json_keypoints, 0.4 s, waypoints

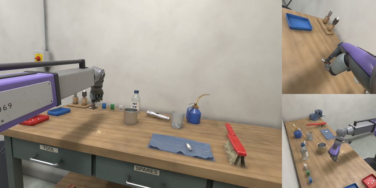R 822 126 78, -1 -1 -100, 86 51 -2, 0, tips 15 37 121, 16 61 122, 7 32 71, -8 28 65, -17 31 56. Camera 70 -331 310, 96 22 -16, 23 -97 7
{"arm": {"points": [823.3, 127.3, 198.0, 813.2, 120.9, 78.1, 830.5, 131.1, 77.8], "thumb": [15.0, 37.4, 121.2], "index": [16.3, 61.0, 122.0], "middle": [6.8, 32.0, 71.3], "ring": [-8.0, 28.3, 65.0], "little": [-16.7, 30.7, 56.4]}}

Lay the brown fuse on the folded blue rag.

{"arm": {"points": [819.0, 111.9, 200.0, 808.7, 105.5, 80.2, 826.0, 115.6, 79.8], "thumb": [16.1, 48.4, 117.0], "index": [17.9, 50.1, 119.0], "middle": [6.8, 32.0, 71.2], "ring": [-8.1, 28.4, 63.5], "little": [-16.2, 30.7, 57.0]}}
